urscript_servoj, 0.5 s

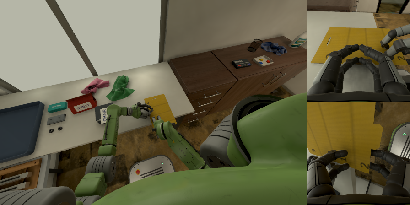R joints -24 -55 44 103 145 82 2, 350 -129 -7, 44 -1 -90, -90 0 -44, 47, tips 18 -31 130, 18 32 130, -18 32 130, -18 -32 130. L joints -13 -10 42 52 88 -90 28, 460 -110 28, 0 -87 -49, -100 0 0, 0, tips 18 7 146, 18 -6 146, -18 -6 145, -18 7 145. Torso joints 722. Base. Head -18 58. Camera 94 -21 754, 50 -16 -85, -30 -95 0
servoj([-0.4112, -0.9542, 0.7766, 1.8002, 2.5365, 1.4339, 0.0345]) # right
rq_move(160) # right
set_thumb([0.018, -0.031, 0.130]) # right
set_index([0.018, 0.032, 0.130]) # right
set_middle([-0.018, 0.032, 0.130]) # right
set_ring([-0.018, -0.032, 0.130]) # right
servoj([-0.2311, -0.1736, 0.7386, 0.9016, 1.5272, -1.5713, 0.4835]) # left
rq_move(255) # left
set_thumb([0.018, 0.007, 0.146]) # left
set_index([0.018, -0.006, 0.146]) # left
set_middle([-0.018, -0.006, 0.145]) # left
set_ring([-0.018, 0.007, 0.145]) # left
set_torso([0.722])
set_base([0.000, 0.000, 0.0000])
set_head([-0.3079, 1.0179])

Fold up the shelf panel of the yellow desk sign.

servoj([-0.2986, -0.9244, 0.8147, 1.7867, 2.6080, 1.5026, -0.0492]) # right
rq_move(159) # right
servoj([-0.2329, -0.1666, 0.7254, 0.8900, 1.5196, -1.5645, 0.4722]) # left
set_thumb([0.018, 0.005, 0.145]) # left
set_index([0.018, -0.003, 0.145]) # left
set_middle([-0.018, -0.003, 0.144]) # left
set_ring([-0.018, 0.003, 0.144]) # left
set_base([0.000, 0.000, -0.0001])
